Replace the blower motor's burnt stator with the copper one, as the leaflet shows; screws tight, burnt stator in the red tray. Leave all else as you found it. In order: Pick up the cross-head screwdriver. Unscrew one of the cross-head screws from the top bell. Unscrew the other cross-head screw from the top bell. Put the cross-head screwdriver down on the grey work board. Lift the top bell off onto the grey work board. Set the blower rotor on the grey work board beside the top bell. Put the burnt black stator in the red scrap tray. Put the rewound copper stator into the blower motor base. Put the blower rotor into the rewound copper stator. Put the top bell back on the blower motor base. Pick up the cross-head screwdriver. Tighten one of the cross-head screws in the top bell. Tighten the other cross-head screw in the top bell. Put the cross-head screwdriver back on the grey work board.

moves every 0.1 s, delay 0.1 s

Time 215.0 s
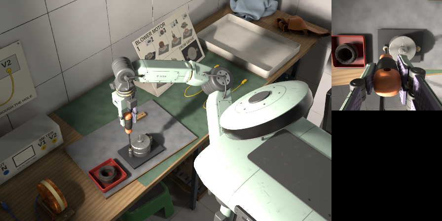C544 R466763510499600505583498556031e549732528

R500503500500561500500e494500500
R500503501499561500500e496499499
R500503501499562500500e497500499
R500503500500561500500e501493495
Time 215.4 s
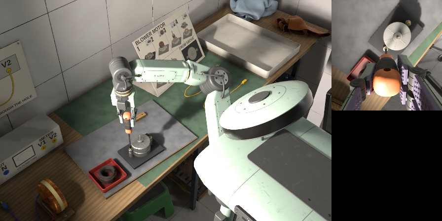C544 R466763510503600504596498472031e548731528

R500502500500558500500
R500500500500538500500e504489493
R500497500500511500500
R499497500500478500500
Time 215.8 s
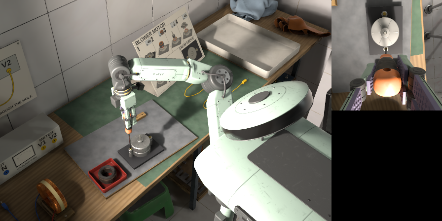C544 R466763510505600502560498420031e549727525

R500498500500454500500
R500500499500443500500
R500500500500441499500
R500500500500439499500
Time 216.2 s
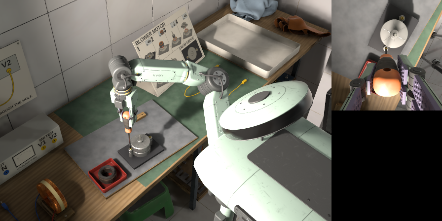C544 R466762510503600504596498472031e546733529

R500500500500439500500e496515508
R500500499500439500500e501507504
R500499499500440500500e505501501
R500500500500440500500e506500500
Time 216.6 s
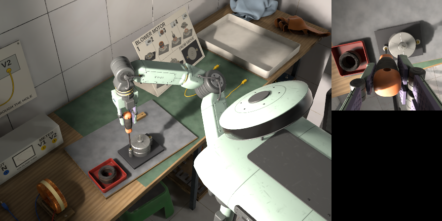C544 R466762510499600505583498555031e544739532

R500500500500439500500e503505503
R500500500500439500500e503505503
R500500500500439500500e503503502
R501500500500438500500e502503501
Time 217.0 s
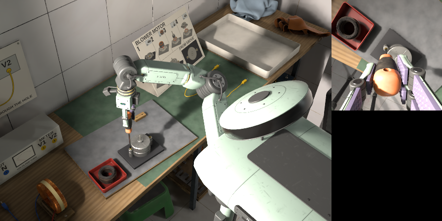C544 R466762510496600503512498599031e546741533

R501499500500438500500e501503501
R500500500500439500500e501500500
R500500500500440500500e499500500
R501500500500440500500e497502501
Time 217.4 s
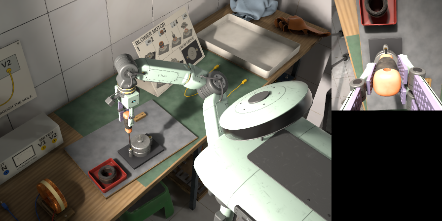C544 R466762510495600498431498572031e547742533

R500500500500440500500e497499500
R500500500500438500500e498494497
R500500500500439500500e497496498
R500499501500438500500e495499499
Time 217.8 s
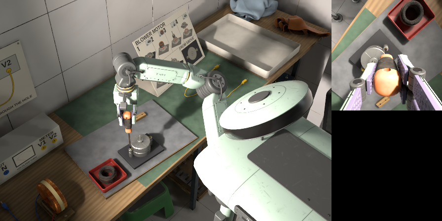C544 R466762510498600495400498493031e546741533

R500499501500444500500e496494497
R500500500501463500500
Re501496498
hold
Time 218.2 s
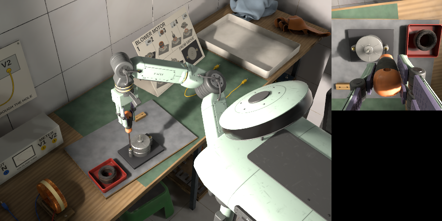C544 R466762510502600496424498435031e544740532

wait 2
R500500499
R500503499
R500505499500503500500
R500504500499524500500
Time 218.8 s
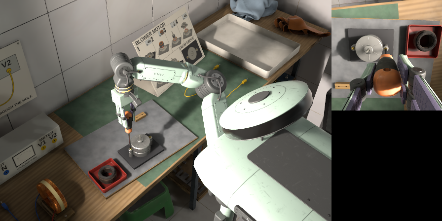C544 R466763510501600496424498435031e545740532

R500502501499546500500
R500503501499558500500
R500503500500561500500e514487493
R500503499500562500500e507497498
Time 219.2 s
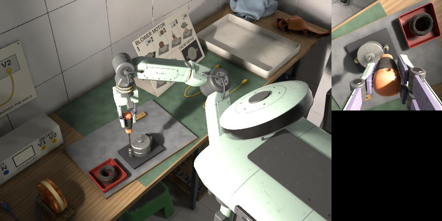C544 R466763510499600495402498482031e550734530

R499503500500562500500e502504502
R499503500500561500500e502502501
R499503500500561500500e501500501
R500503500500561500500e501499500
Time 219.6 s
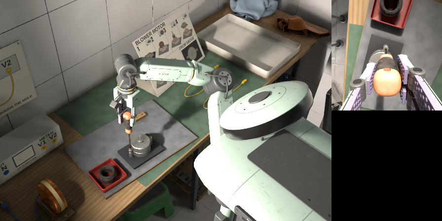C544 R466763510496600498423498564031e551734529

R500503501500561500500e499500500
R500503501500562500500e497502501
R500503500500562500500e497499499
R500503500500561500500e497496497
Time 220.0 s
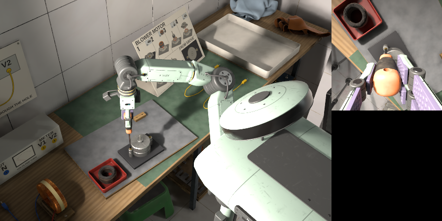C544 R466763510495600502500498600031e551733529

R500503500500562500500e495498498
R499503501499561500500e494499499
R499503501499561500500e495496498
R500503500500562500500e495498499
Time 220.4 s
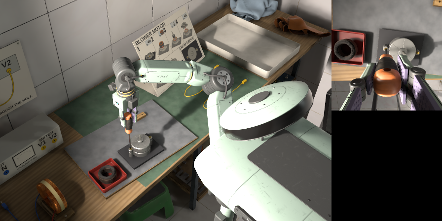C544 R466763510498600505576498565031e550732528

R500503500500562500500e494501500
R500503501499562500500e496500499
R500503501499562500500e496500500
R500503500500560500500e501493496
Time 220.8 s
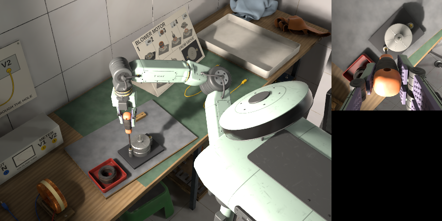C544 R466763511503600504598498482031e548731527

R500502500500557500500e505487492
R500500500500537500500
R500497500500512500500
R500497499500479500500e495511507
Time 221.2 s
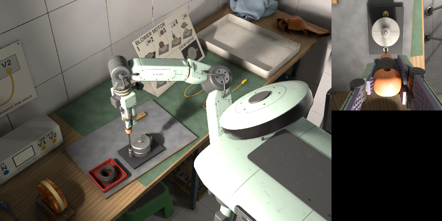C544 R466763510505600502561498421031e548727525

R500498499500454500500
R500500500500443500500
R500500500500439500500e492520511
R500500500500440500500
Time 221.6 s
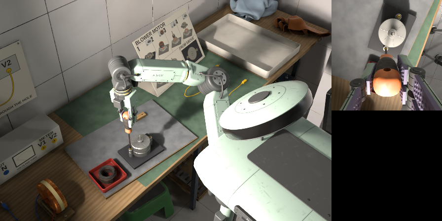C544 R466762510503600504592498462031e546733529

R500500500500439499500e496514507
R499500500500440499500e499508504
R500500499500439500500e504503502
R500500499500439500500e505504503
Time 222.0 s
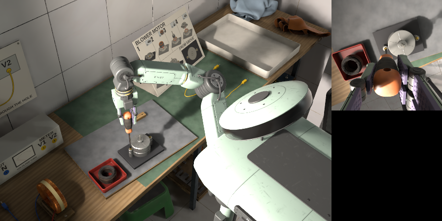C544 R466762510500600505589498546031e544739532

R500500500500440500500e503505503
R500500500500439500500e504503502
R500500500500440500500e505501501
R501499500500440500500e503502501
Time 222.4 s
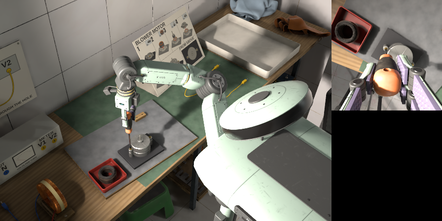C544 R466763510496600503522498598031e546741533

R501499500500440500500e501503501
R500500500500440500500e501500500
R500500500500439500500e499501501
R500500500500439500500e497502501
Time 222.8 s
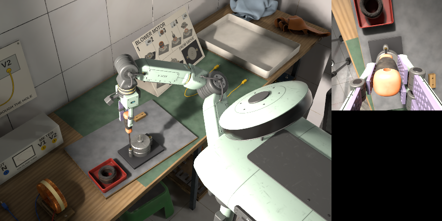C544 R466762510495600499439498579031e547742533

R500500500500440500500e497499499
R501500500500440499500e497499499
R501499500500440500500e496497498
R500500500500439500500e496497498
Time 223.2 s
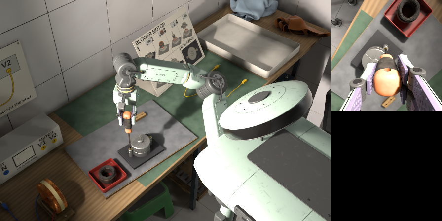C544 R466762510498600495400498505031e546742533

R500500500500443500500e498493497
R500499500500464500500e500493497
R500499500500485500500
hold
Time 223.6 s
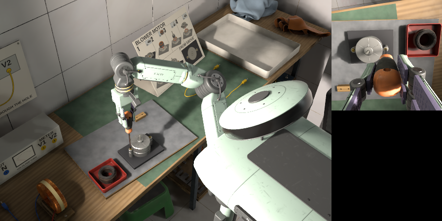C544 R466762510502600495423498436031e545740532

hold
R499500501
hold
R500503501
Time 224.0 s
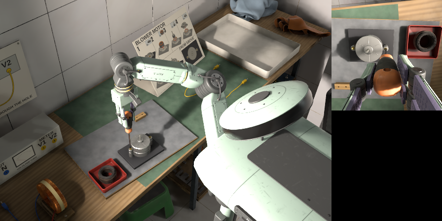C544 R466762510502600495425498434031e545740532

R500505501500504500500
R500504500500524500500
R500502499500546500500
R500503499501558500500
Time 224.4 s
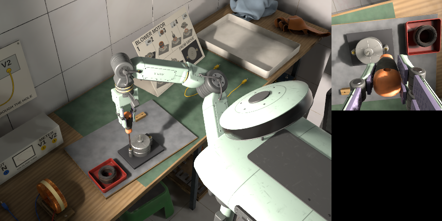C544 R466763511501600495412498452031e546739532

R500503499500562500500e515486493
R500503500500562500500e509497498
R500503500500562500500e503504502
R500503500500560500500e502502501
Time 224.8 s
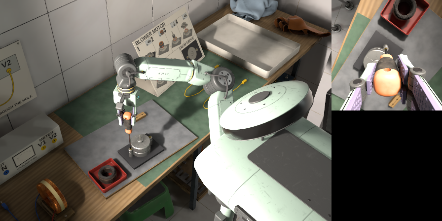C544 R466763510496600496407498536031e551733529

R500503500500561500500e502501501
R499503500500561500500e501499500
R499503500500562500500e498500500
R499503500500562500500e496502501
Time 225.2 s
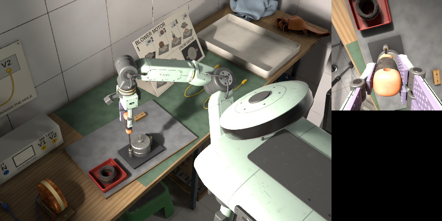C544 R466763510495600501467498594031e552733529

R500503501500561500500e497499499
R500503501500561500500e497496498
R500503500500562500500e496498499
R500503500500562500500e494499499
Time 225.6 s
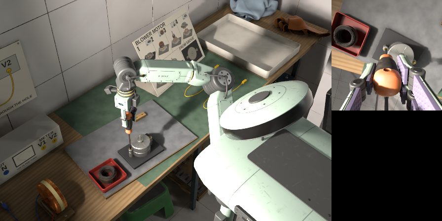C544 R466763510497600504551498586031e551732529

R500503501500562500500e495496497
R500503501500562500500e495498498
R500503500500562500500e494500500
R500503500500562500500e495499499
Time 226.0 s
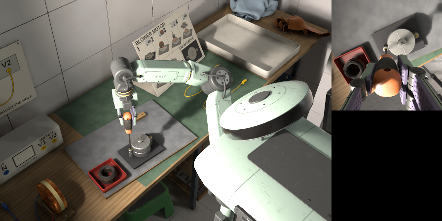C544 R466763510501600505599498515031e549731528

R500503501499561500500e496500500
R500503501499561500500
R500502500500556500500e505487491
R500500500500537500500
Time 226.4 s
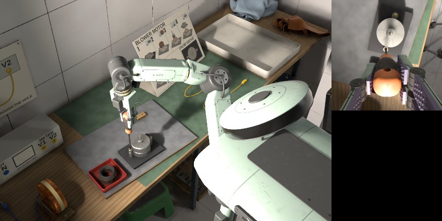C544 R466763511505600502576498435031e548729527

R500497500500512500500
R500497501500479500500e495510507
R500498500500454500500
R499500500500442500500
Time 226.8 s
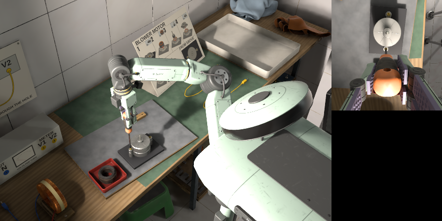C544 R466763511504600502575498434031e548728526

R499500500500439500500
R500500499500441500500e492519510
R500500499500440499500e497512506
R500500499500439500500e501507504
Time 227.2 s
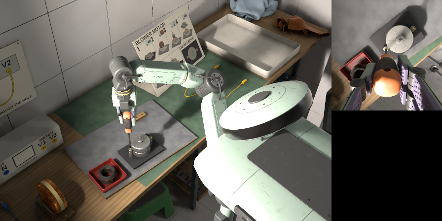C544 R466763511501600505599498515031e544738531

R500500500500439500500e505503502
R500500500500440500500e505503502
R500500500500440500500e503505503
R500500500500440500500e504503502
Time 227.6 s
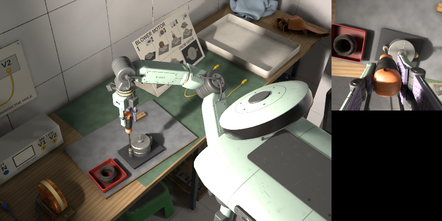C544 R466763510497600504552498585031e545740532

R500500500500439500500e505501501
R501499500500440500500e503503501
R501499500500440500500e502503501
R500500500500440500500e501500500
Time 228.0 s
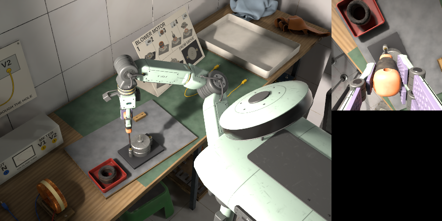C544 R466763510495600501468498595031e547741533

R500500500500440500500e499501501
R500500500500440500500e497502501
R500500500500439500500e497499499
R500500500500440500500e497498499
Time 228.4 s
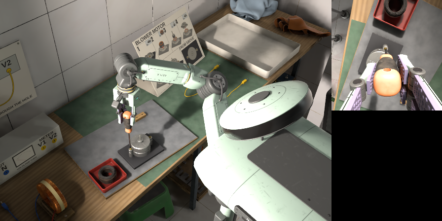C544 R466763510496600496407498537031e546742534

R501499500500439500500e495500500
R501500500500439500500e495498499
R500500500500443500500e495498498
R500500500501463500500
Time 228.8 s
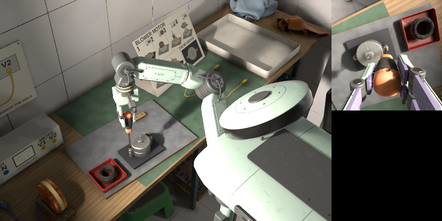C544 R466763511500600495412498453031e545742533

hold
R500500500500498500500
hold
hold
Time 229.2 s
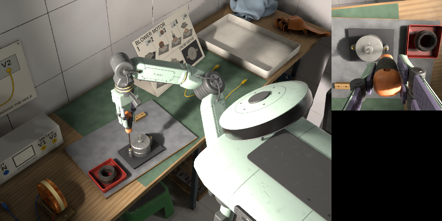C544 R466763511502600495425498434031e544742533

R500500500500500500500
R500500499
R500502499
R500504499500503500500
R500504500500522500500e510491497
R500502500499542500500e517482493
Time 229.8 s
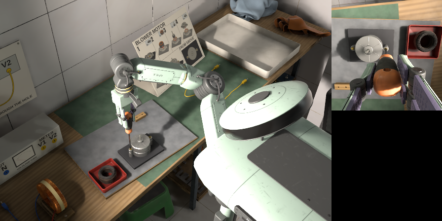C544 R466763510502600496424498435031e544742533

R500502500499553500500
R500502500500556500500e515485492
R500502500500556500500e511490494
R499502500500555500500e506497498
